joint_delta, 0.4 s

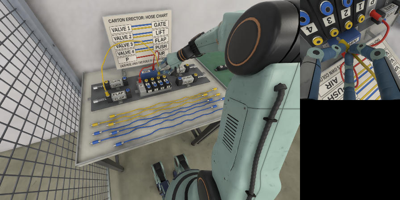R joints 20 17 95 57 55 -103, 563 -33 132, 44 52 -73, 46 57 68, 9, tips 0 -17 147, 10 2 145, -9 3 145. Torso joints 161. Base. Head -17 53. Camera 52 188 553, 58 -18 -80, -29 -96 0

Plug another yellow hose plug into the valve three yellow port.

R502501505512500492491t500500500i489499495m511498495 B500500500
